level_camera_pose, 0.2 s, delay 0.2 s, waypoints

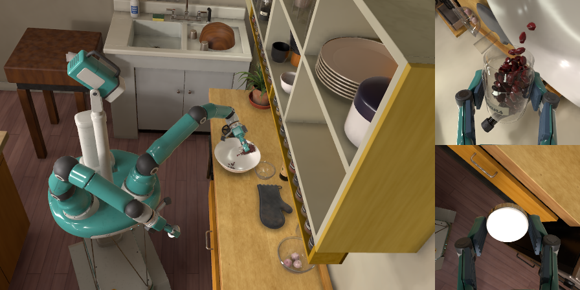R -49 1399 936, 61 78 14, 61 -35 -71, 54. L 308 1454 1507, 48 41 -78, 34 73 60, 53. Camera 1585, 7 69 72, 100 -10 0
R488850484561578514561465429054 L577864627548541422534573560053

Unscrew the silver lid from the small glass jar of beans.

R488850484561578515561465429045 L573861624547541422556555562044
